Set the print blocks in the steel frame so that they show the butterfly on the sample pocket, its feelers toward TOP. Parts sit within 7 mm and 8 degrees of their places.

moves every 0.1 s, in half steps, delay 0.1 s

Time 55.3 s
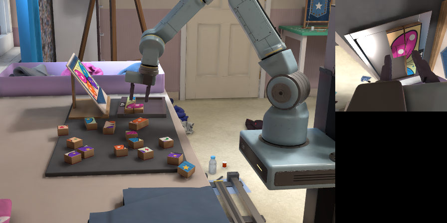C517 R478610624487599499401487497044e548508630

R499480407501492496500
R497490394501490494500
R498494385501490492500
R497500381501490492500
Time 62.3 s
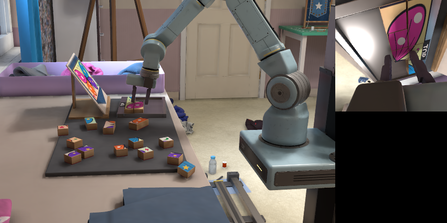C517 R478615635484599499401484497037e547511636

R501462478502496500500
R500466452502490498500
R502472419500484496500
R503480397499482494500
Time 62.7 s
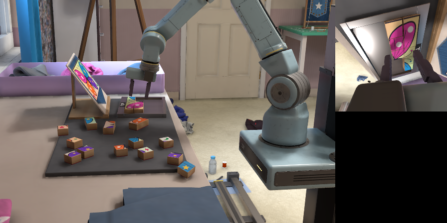C517 R478608625485599499402485490044e550507631

R503488379501478492500
R502494371501476492500
R504498371501476494500
R504500371501476494500
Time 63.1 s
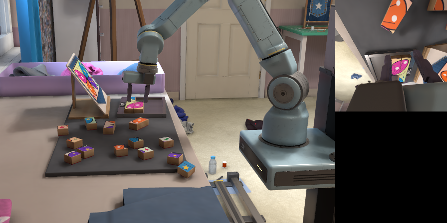C517 R479606598491600497404490474044e546507620

R504504372503476494500
R502508371503476494500
R504512371501476494500
R505512374501478494500
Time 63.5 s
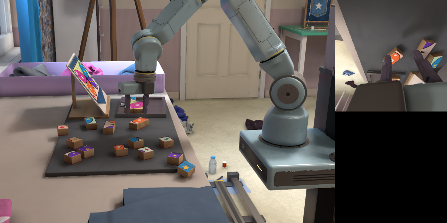C517 R480607570496600498410496457044e538510608

R502514389503480494500e458530451
R502518403503482496500
R502520437502488498500
R503518461500492498500
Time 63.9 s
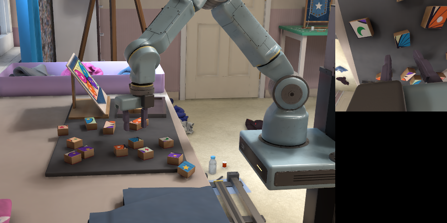C517 R480611550500600500416500445044e530517598

R500514484
hold
R500502502
hold
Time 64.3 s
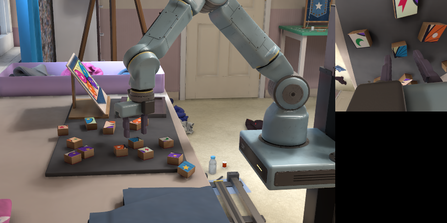C517 R481613548500600500417500444044e528518597

hold
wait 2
R498516500500498500500
R496530500
R496524500500498500500
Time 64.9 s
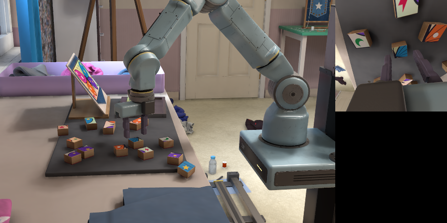C517 R480615548500600500418500443044e527519597

R498508498500498500485
R498500498
R498500498
hold
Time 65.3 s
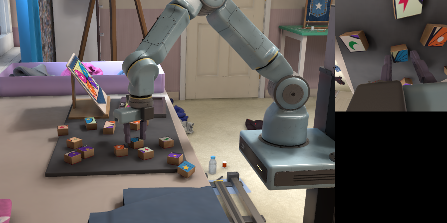C517 R480617548500600500418500442032e526520596

R500500500500500500495
hold
hold
hold
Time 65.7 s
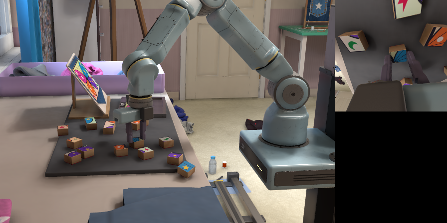C517 R480617548500600500418500442031e526520596

hold
R500478500
R499456504500504500500
R499446522500516502500
R496454549500534500500
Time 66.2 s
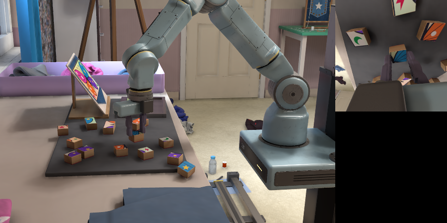C517 R479610550500600500415500447031e530517598

R494466583500556500500
R491478610500572500500
R492486628500584500500
R492490634500590500500
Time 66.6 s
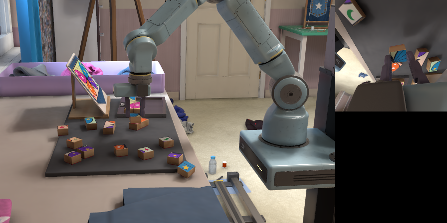C517 R478604572500600500400500495031e538510606

R493494636500592500500
R493498636500590498500
R491502636502590498500
R491504636502590500500
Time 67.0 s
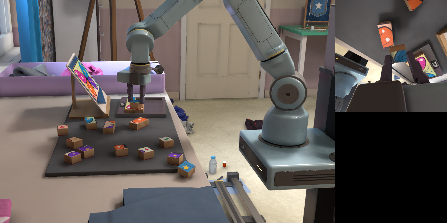C517 R476604601500600500420500560031e543508613

R493506636502592500500
R492508632500588500500
R492512618500578500500
R494514601502566500500
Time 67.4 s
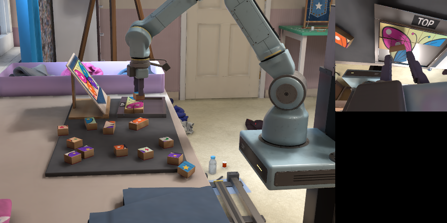C517 R475605630500600500473500596031e542510621

R494516567502546500500
R497518539500528500500
R498514518500512500500
R501508506
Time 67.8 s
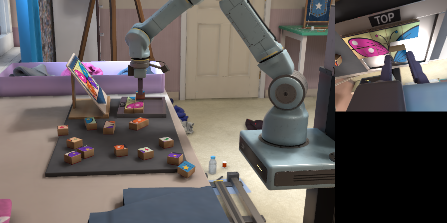C517 R474609640501600500497500600031e539512624

hold
hold
R500500498
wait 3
R500508498494500501500
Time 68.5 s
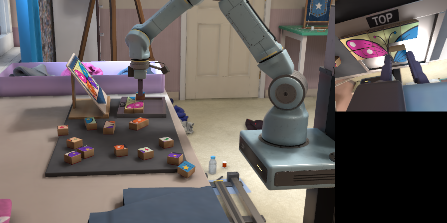C517 R474609640501600500497500600031e539512624

R498516498488500501500
R498518500482500500500e497514539
R496516500478500501500
R496516502482502500500
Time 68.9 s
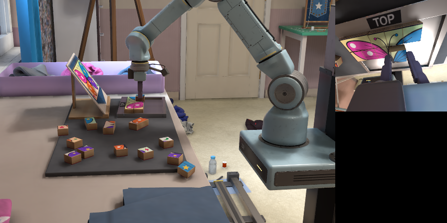C517 R474612639500600490497510599031e538515631

R496514499490500501500
R498508498496500500500
hold
hold
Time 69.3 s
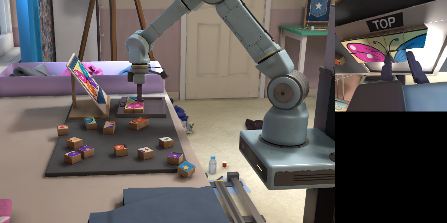C517 R473615639500599483497517599031e537517633

R500500496500500500510
R501500494500500500506
R501500494
hold
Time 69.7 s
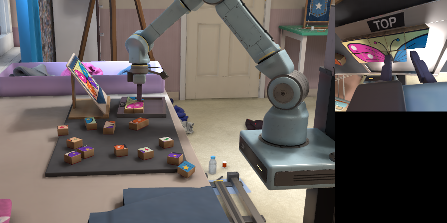C517 R473615639500599483498517599038e537516633

hold
hold
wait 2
R500484500
R500468496500500500507
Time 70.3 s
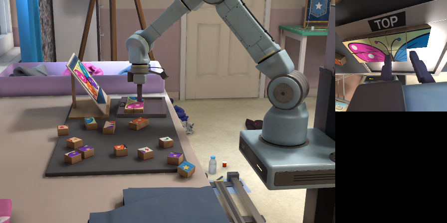C517 R473614639500599483498517599037e538516632

R505462477502502502500
R510468452504506501500
R517474423506512503500
R522484401508516503500
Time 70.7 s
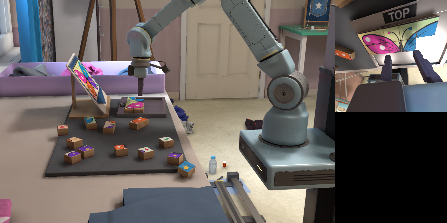C517 R475607629498599486502514599044e542510625

R526490382508518503500
R529494376508518503500
R529496374510518503500
R529498374513518504500
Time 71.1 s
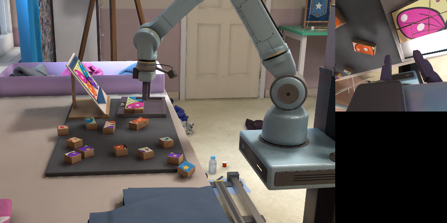C517 R481605603494600494515507599044e548504608

R528502372510520503500
R529502374510520503500
R529504378510518503500
R531504373510518503500
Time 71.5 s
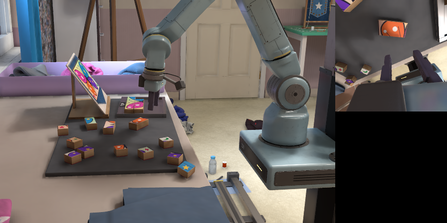C517 R487605576491600504529499596044e552503592

R531508373510520501500
R529510374510520501500
R531510375512518501500
R531510375512518499500e493528424
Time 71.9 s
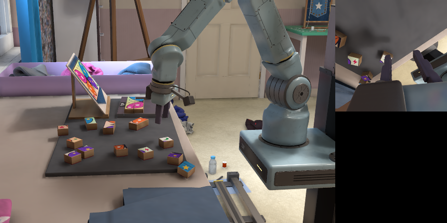C517 R494607548492599513542491590044e552506575

R531512373510520499500
R529512376510520499500
R531512373510518499500
R529514377510518499500
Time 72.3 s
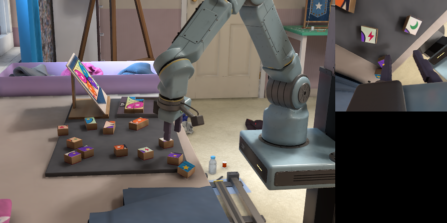C517 R500609521495597523555484582044e551514557

R529514390510516499500
R525514408508514499500
R516514436506510499500
R507514463
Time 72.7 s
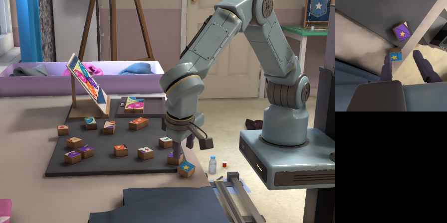C517 R505612501499596529563478575044e551525542

R502510486500502500500
R501506496
hold
hold
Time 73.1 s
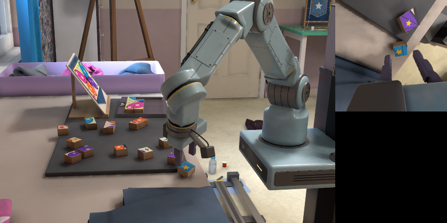C517 R506614499499596530564478574044e551527540

hold
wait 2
R504514503498500496500
R509526507493502495500
R507528509
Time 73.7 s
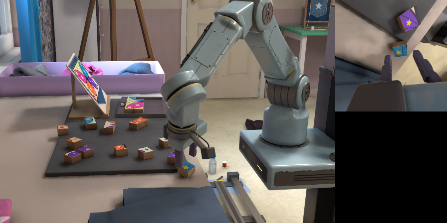C517 R507617499501596527564478574044e550527541

R505518505498500498500
R502512504
R500504502500500500485
R502500502
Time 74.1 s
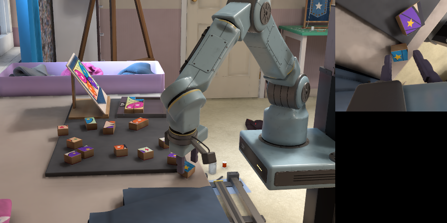C517 R507619500502596526563479574044e549527541

R502500502
hold
R500500500500500500495
hold
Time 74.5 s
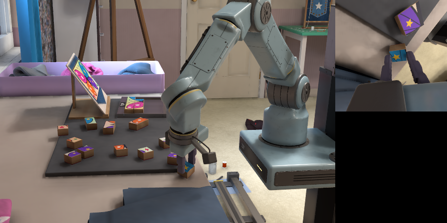C517 R508619501502596526563479574031e549527541

hold
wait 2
R500470500
R499442504
R495432523498504500500
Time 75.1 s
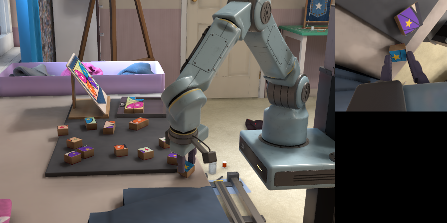C517 R508615501502596526563479574031e551524543

R488440546498508498500
R481458577496512499500
R476478600494516499500
R472490614494520499500
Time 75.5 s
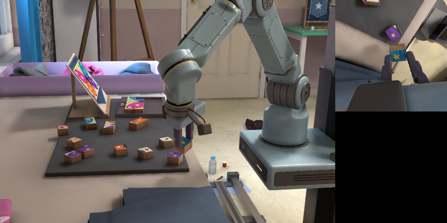C517 R505605513504597524568480570031e552515554

R469492621494520501500
R469494625494520501500
R471496622494520501500
R469496625494522501500
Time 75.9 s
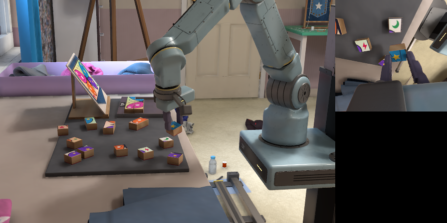C517 R498603539507598518578484560031e552508569

R469496623492520501500
R469498623492520501500
R469500623494520501500
R469502621494520501500
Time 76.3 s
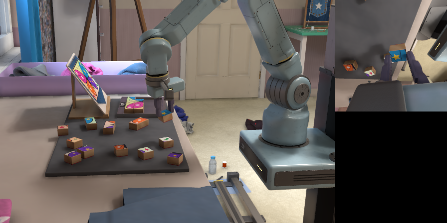C517 R492603566508599511587488548031e551505582

R467504623494520503500e483498559
R469504623494520503500
R469504623494520503500
R467506623492520503500
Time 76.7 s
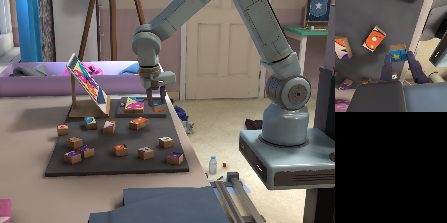C517 R485603592508600505593491535031e546505594

R467506625492520503500
R469506625495522505500
R469508625495522505500
R467508625495520505500
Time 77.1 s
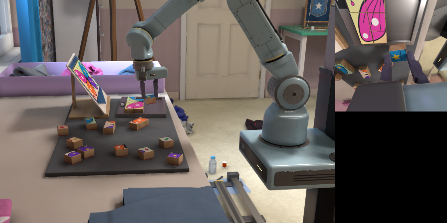C517 R478605619505600499598495520031e540509606

R469510621495520505500
R473510608497518504500
R475510592497514504500
R484512562498510502500
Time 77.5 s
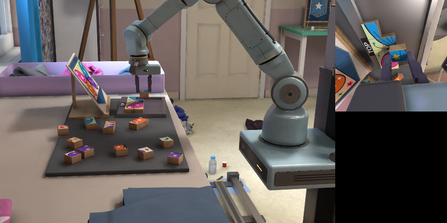C517 R472607644502600494600498507031e533515618

R491512537498506502500
R496510515
R499506504500502500500
hold
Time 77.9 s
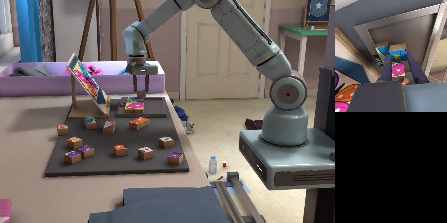C517 R470609651500600493600500503031e531518621

R500500500
hold
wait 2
R498500498505500505500
R498500496510500513500
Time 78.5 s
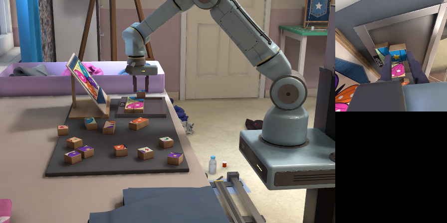C517 R470609651500600493600500502031e531517620

R500504496508500513500
R500512500503500512500
R500518500500500514500
R502516498498500516500
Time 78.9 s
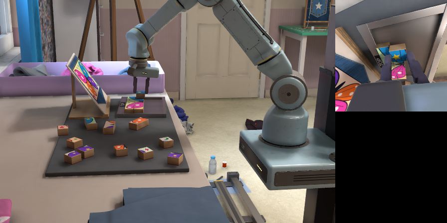C517 R470611651491600498600509502031e534515619

R500514498499500512500
R498514498501500506500
R498508498500500502500
hold
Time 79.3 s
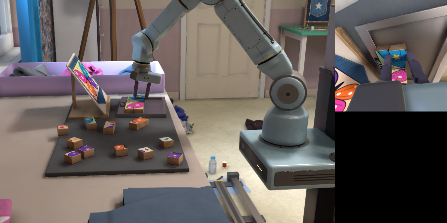C517 R469614650483599498599517502031e535515621

hold
R498500498500500500510
R496500499500500500505
R496500500
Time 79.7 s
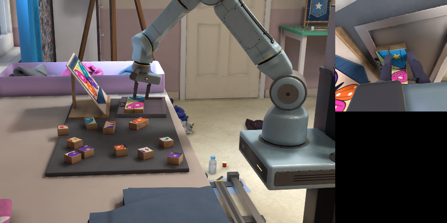C517 R469614650483598498598517502037e534515621

R498500500
hold
hold
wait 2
R498484500
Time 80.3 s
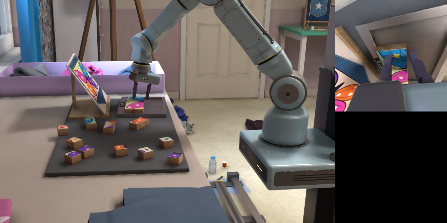C517 R469614650483599498599517502036e534515621

R496468497500500500508
R489462479500498500500
R480468456500494496500
R467474428501492494500
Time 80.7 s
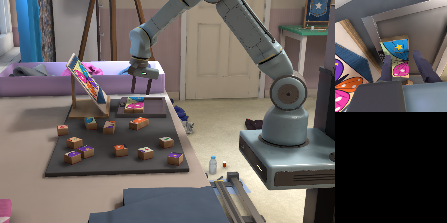C517 R466607646484599497599516504044e536513617

R456480403501488494500
R452490387501486492500
R451498383503486492500
R449506377503486492500
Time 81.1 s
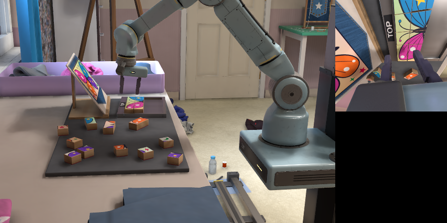C517 R456604623490599497599510514044e531516605

R447510380501486492500
R439514383503486492500
R434516391503486492500
R432520408501488494500
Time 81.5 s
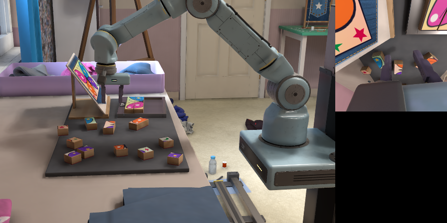C517 R443607598497600499597503524044e520526593

R437522427501490496500
R452524452501492496500
R471524473
R487516490500498500500
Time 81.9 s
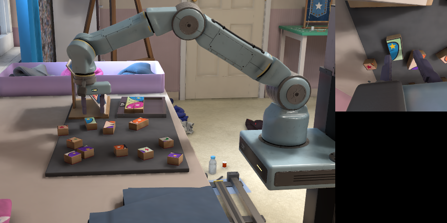C517 R433612586501600500596499529044e511540588

R496508497
hold
hold
hold
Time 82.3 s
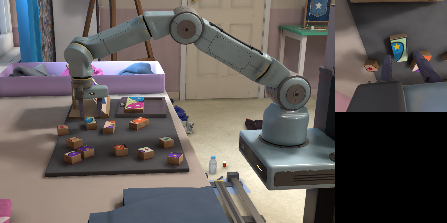C517 R432613586500600500595500530044e511541588

hold
hold
R502514500
R504526501500502500500
R504524500
